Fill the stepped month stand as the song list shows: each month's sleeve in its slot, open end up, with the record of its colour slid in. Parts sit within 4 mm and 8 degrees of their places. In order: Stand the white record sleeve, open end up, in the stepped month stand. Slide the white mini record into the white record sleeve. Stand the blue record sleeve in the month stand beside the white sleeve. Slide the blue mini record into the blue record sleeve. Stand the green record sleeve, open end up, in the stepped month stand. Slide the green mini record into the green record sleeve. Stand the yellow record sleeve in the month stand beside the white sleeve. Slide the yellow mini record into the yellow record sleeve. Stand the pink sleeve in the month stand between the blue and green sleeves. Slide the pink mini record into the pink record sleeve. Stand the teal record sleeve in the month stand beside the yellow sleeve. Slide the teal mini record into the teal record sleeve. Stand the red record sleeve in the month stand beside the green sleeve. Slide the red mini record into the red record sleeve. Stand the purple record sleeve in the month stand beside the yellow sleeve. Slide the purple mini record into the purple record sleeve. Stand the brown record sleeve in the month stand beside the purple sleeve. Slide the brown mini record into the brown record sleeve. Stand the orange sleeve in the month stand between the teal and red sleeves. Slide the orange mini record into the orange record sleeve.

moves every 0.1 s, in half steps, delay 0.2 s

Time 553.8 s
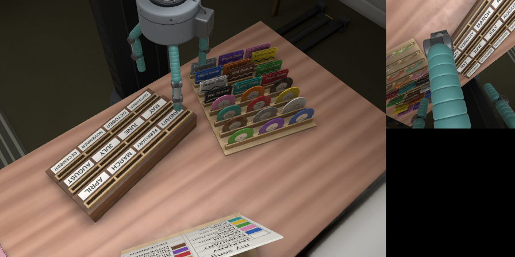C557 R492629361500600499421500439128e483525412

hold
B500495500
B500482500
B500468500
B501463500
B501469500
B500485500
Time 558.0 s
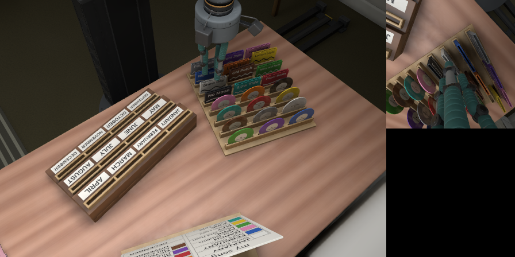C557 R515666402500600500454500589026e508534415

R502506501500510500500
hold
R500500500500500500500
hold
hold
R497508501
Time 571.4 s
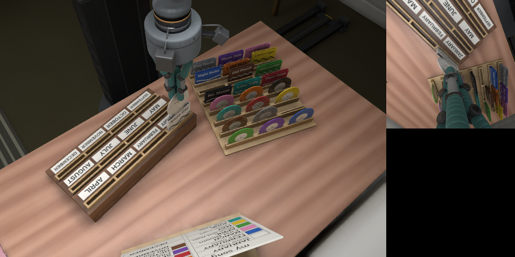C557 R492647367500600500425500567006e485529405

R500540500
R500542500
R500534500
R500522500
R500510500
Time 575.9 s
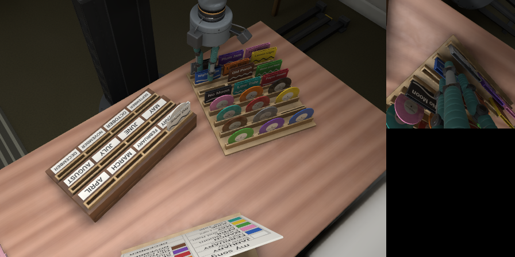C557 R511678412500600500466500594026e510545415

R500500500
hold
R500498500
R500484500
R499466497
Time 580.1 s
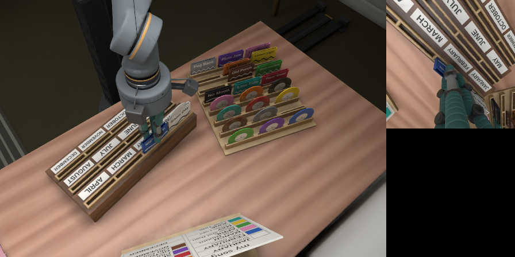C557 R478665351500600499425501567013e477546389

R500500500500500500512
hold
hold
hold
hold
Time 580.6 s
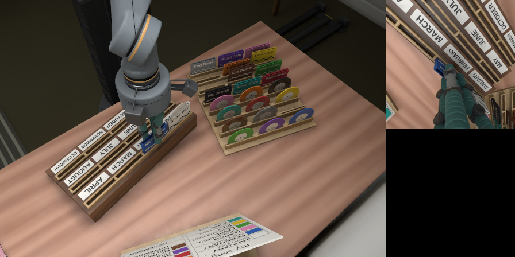C557 R478665351500600499426501567020e476546389

hold
R500492500
R500476500
R502450501
R506420502500504500500
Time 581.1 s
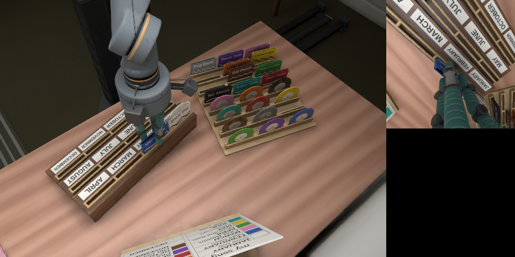C557 R478664351500600499426501567025e476546389

R531424509502510501500
R569460520502514501500
R598494523502514501500
R607510527502514501500
R605516526500514500500
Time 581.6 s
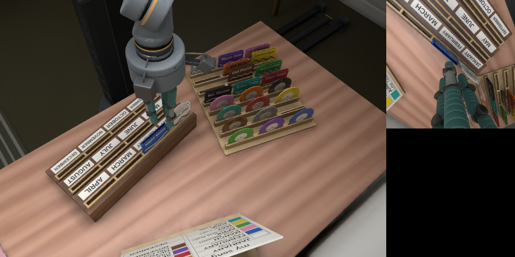C557 R488649354500600499431501572025e481536397

R603516527500514500500
R603516527500514500500
R605516526500514500500
R603516525498514499500
R603516525498514499500
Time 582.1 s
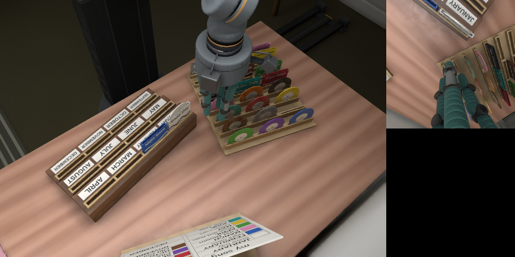C557 R517654361500600500441500581026e500540402

R603516527498514499500
R605516526500514500500
R605518526501512498500
R603518525499512497500
R600520524498514499500
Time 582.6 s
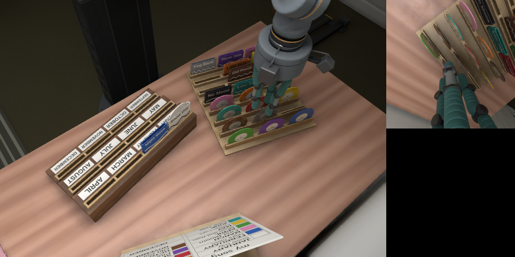C557 R546658369499600500453499588025e518549407

R596524523498514499500
R578526519499512497500
R549524511501510498500
R522516503501506498500
R506508500
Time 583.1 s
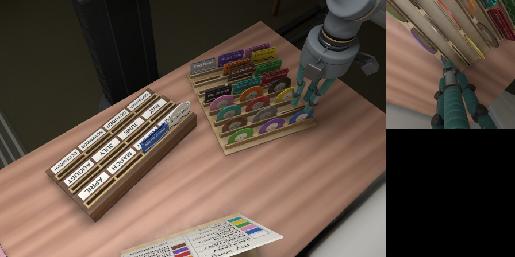C557 R571664375499600500464500593025e533563412

hold
hold
R500506500
R498514499
R497526501
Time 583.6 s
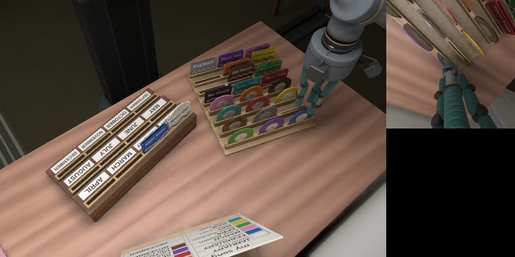C557 R572666375500600500466500594026e534567413

R500532500
R500528500
R500516500
R500508500
hold
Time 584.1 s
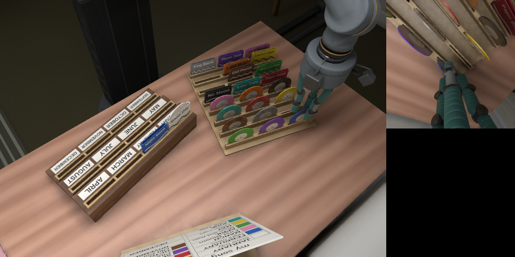C557 R572673375500600500466500594025e535571412

hold
R500500500498500499481
hold
hold
hold
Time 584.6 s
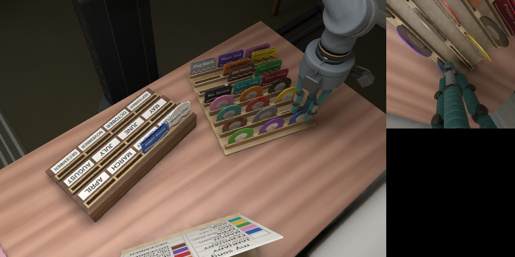C557 R572673375500600500465500594025e535572412

hold
hold
hold
hold
hold
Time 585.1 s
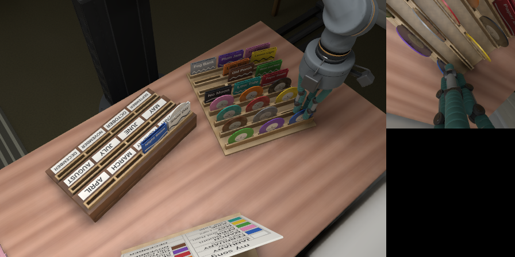C557 R572673375500600500466500594012e535571412

hold
R500496500
R500482500502500501497
R498464499
R492438499500498500500
R482418498500494500500
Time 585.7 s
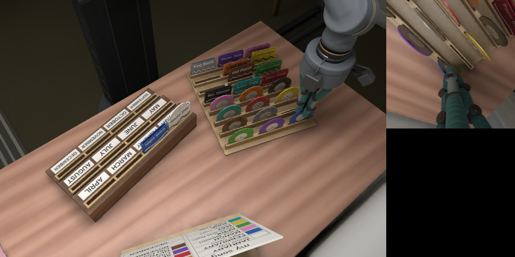C557 R572672375500600500466500594006e535571412

R451424489500488500500
R419446478500486500500
R402466472502486501500
R397476473502486501500
R397482475502486501500
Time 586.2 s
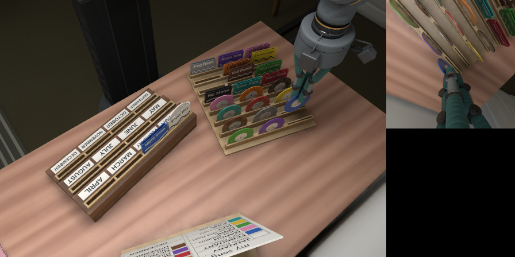C557 R562654373501600499459501591006e527552412

R397484475499486502500
R397484473499486502500
R399486473502486501500
R397486473502486501500
R397486475502486501500
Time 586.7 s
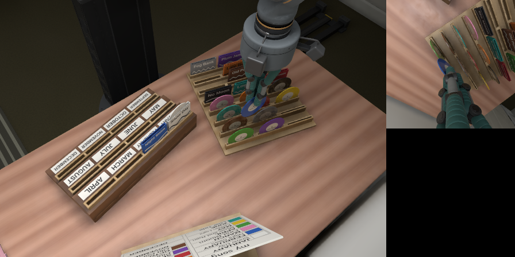C557 R533649365501600499447501585006e510540408

R397486475500486500500
R397486475499486502500
R399486474501486503500
R399488473502486501500
R401492474500486500500
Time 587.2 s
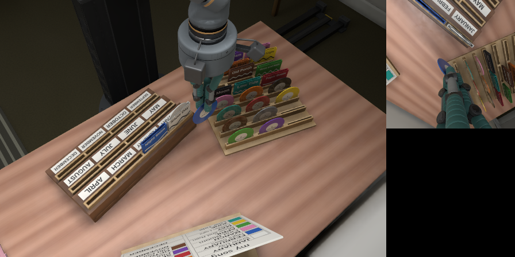C557 R505645358501600499436501576006e492534403

R409498477500488500500
R436506484500490500500
R465512490499492502500
R487510495
hold
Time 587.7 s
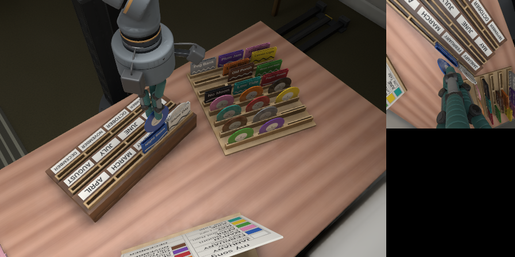C557 R480644352501600500427501568006e476533398

R500498500500500500500
hold
hold
R501506498
R501510498
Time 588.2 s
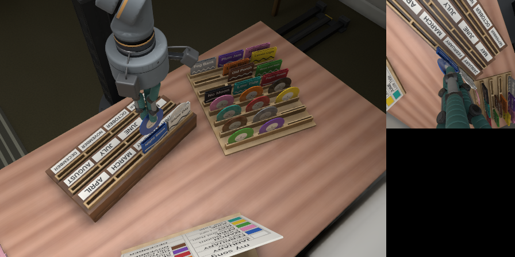C557 R478645351500600500425501566006e475534397

R501510498
R500510500
R500512500
R500514500
R500524500
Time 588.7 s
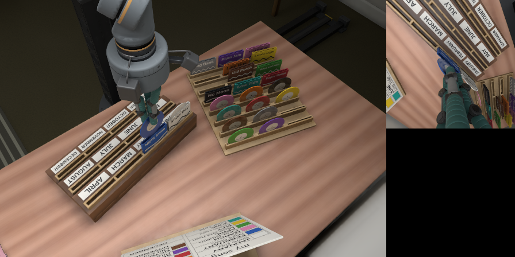C557 R478647351500600500425501566006e475535396

R500534500
R500540500
R500540500
R500534500
R500524500
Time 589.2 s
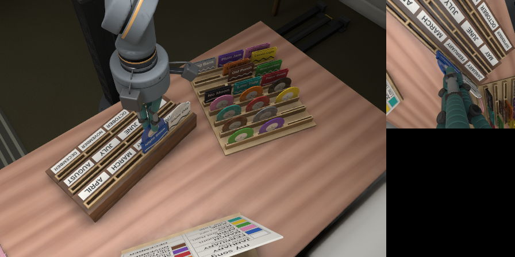C557 R478655351500600500425500567006e476539393

R500510500
hold
hold
R500500500500500500520
hold
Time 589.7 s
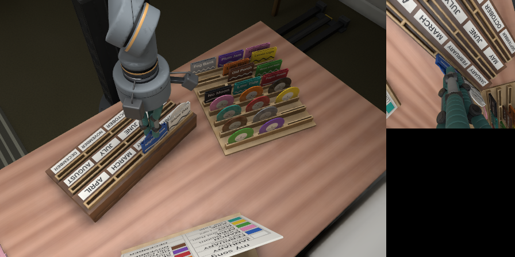C557 R478660351500600500425501567006e476542391

hold
hold
hold
hold
R500498500
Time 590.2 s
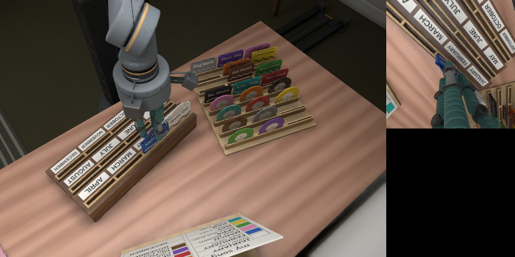C557 R478660351500600500425501567026e476542391

R500484500
R504468506500502500500
R526454524500504500500
R549448542500508500500
R568466560500510500500
R578492569502512501500
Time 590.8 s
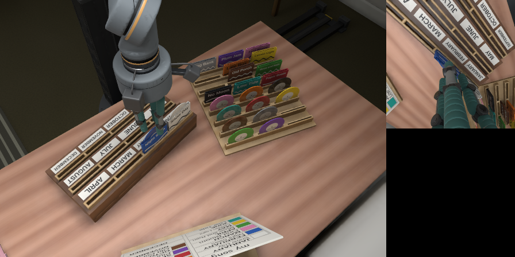C557 R480654353501600499426501568026e477538395

R581508571502514501500
R581514571502514501500
R581516572502514501500
R581516571500514500500
R581518571500514500500
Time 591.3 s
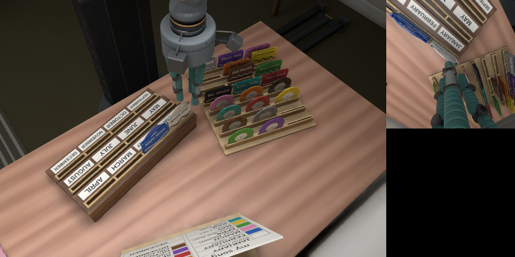C557 R501651371501600499435501576026e492531408

R581518571502514501500
R581518571502514501500
R581516571500514500500
R579516572500514500500
R579518570500514500500
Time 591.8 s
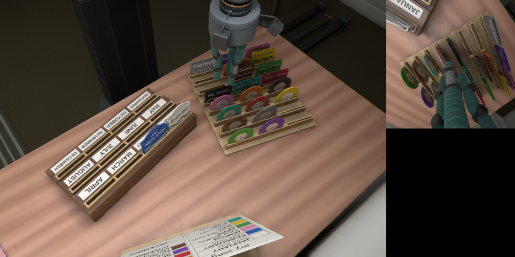C557 R524656390500600500446500584026e509532419

R579522570501514498500
R580524568501512498500
R573532563500512500500
R563540556500514500500
R543538536501512498500
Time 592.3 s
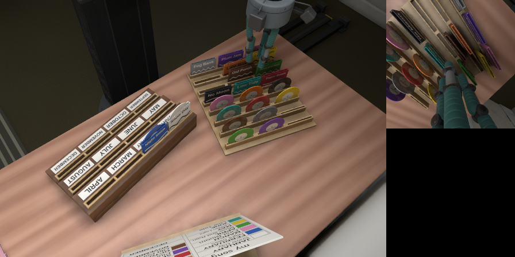C557 R546661410500600500457500590026e526536432

R520530515501508498500
R506516502
hold
hold
R499508502
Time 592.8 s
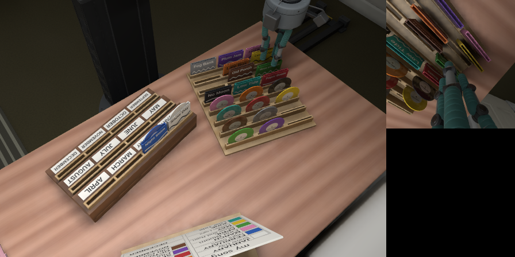C557 R556670418500600500466500594026e536544436

R500518500
R502528501
R500534500
R500528500
R500518500
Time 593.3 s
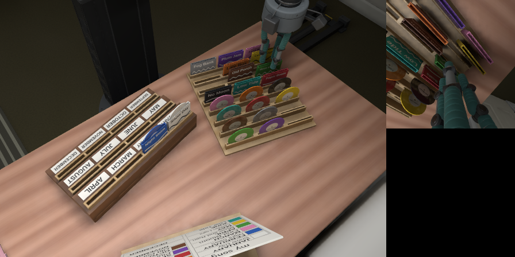C557 R556674419500600501466500594026e537546435

R500508500
hold
R500500500
R500500500500500500485
hold
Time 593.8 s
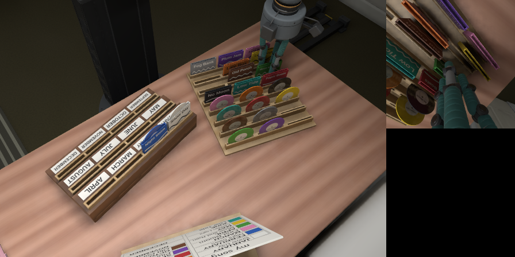C557 R556678419500600500465500594026e538550434

hold
hold
hold
hold
R500496500500500500496
R500482500
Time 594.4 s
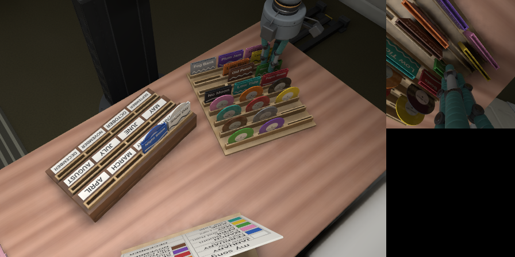C557 R556678419500600500465500594014e538550434

R500464500
R497434497500498500500
R492410493499496502500
R477402481499494502500
R461408465499492502500
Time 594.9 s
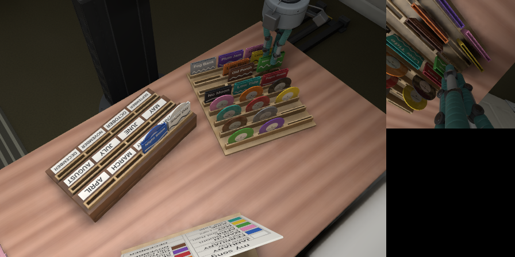C557 R556667418501600500464500593013e535543436

R444428447501490503500
R431448436501490503500
R426470428499492502500
R420484426499492502500
R420490426499490502500
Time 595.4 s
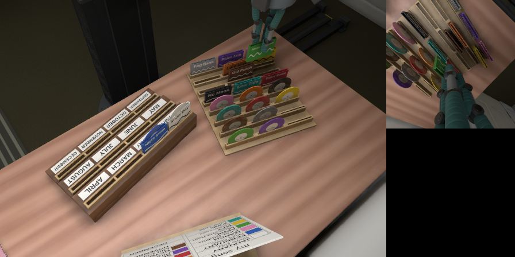C557 R542647406500600499457501590013e520528436

R421494424499490502500
R419496423499492502500
R420496426499492502500
R421494424497490501500
R421494424497490501500
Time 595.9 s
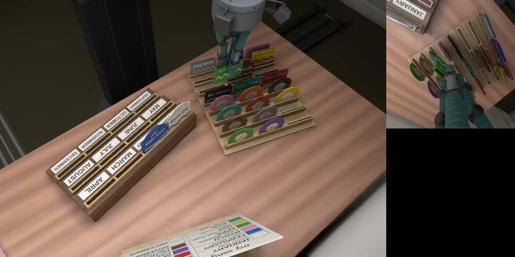C557 R520645385498600499449500586013e506527423

R420496426497492501500
R422496426497492501500
R420494426499492504500
R421494424499490502500
R421496424497490501500
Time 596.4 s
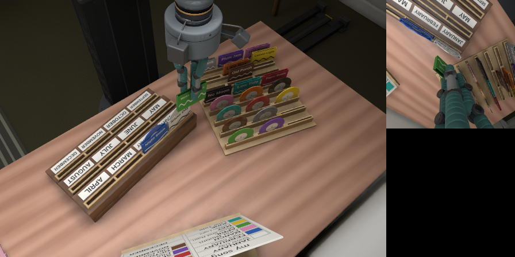C557 R498643364497600497442501581013e491529410

R421496424497492501500
R422494426497492501500
R420494426497490501500
R421498424497492501500
R421504424497492501500
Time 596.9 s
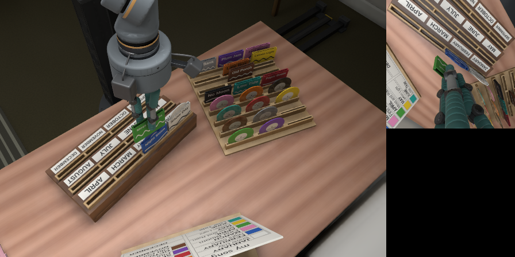C557 R476642343496600496435500576013e477535396

R422518426497490501500
R429534431498490499500
R443556444497492501500
R459572458496492501500
R481562476496492501500
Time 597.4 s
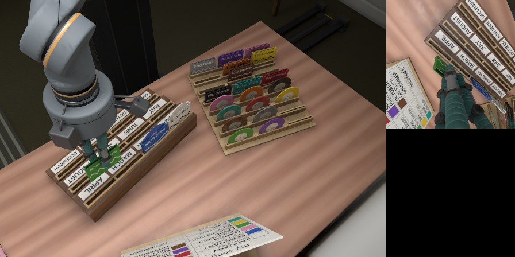C557 R455647324496600496429500570013e461548382

R494542492496494501500
R503520499
R502506501
hold
hold
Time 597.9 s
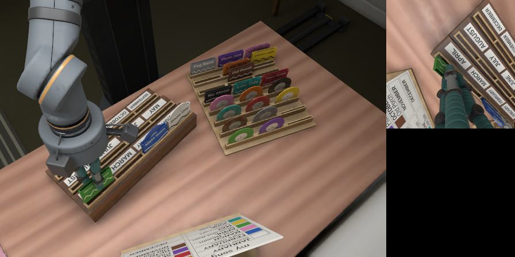C557 R451659320495600493425501566013e457559377

R502506501
R502514501
R502516501
R501512503
R501510503503500499500
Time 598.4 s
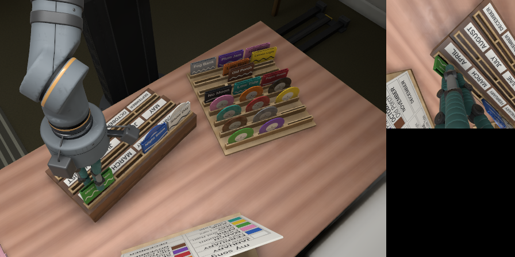C557 R451661320495600493425501566013e457560377

R502514501
R499512497506500496500
R497512497506500494500
R497512497505500493500
R498510499504500495500
